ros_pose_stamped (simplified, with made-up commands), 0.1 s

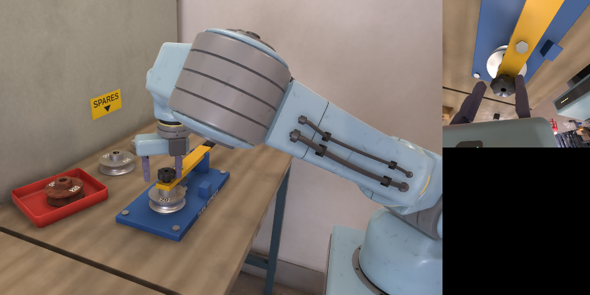R 520 -11 93, 0 0 -100, -81 -59 0, 54. Base. Camera 227 547 446, 30 -86 -42, -94 -34 4
pose: {position: {x: 0.5203, y: -0.0106, z: 0.0929}, orientation: {x: 0.891, y: -0.454, z: -0.001, w: 0.001}}
gripper: {position: 0.0537}
base: {forward: 0.0000, left: 0.0000, turn_left: 0.000}

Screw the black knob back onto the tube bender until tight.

pose: {position: {x: 0.5190, y: -0.0121, z: 0.0979}, orientation: {x: 0.895, y: -0.446, z: -0.001, w: 0.001}}
base: {forward: 0.0000, left: -0.0001, turn_left: 0.000}
